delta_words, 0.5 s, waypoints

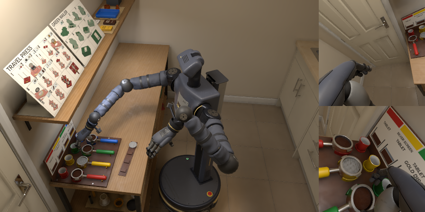R -506 1361 1144, 0 100 0, -84 0 -55, 67, tips 15 6 124, 24 87 125, 6 88 125, -10 40 66, -21 39 60. L -4 957 784, 0 100 0, 92 0 40, 96, tips 15 12 123, 21 -106 124, 4 -106 125, -13 -107 122, -28 -104 102. Base. Camera 1440, -1 66 75, 100 1 0

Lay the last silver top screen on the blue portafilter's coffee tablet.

R up 18 close 1t500500500i500500500m500501500r500500500l500500500 L right 0 B500500500
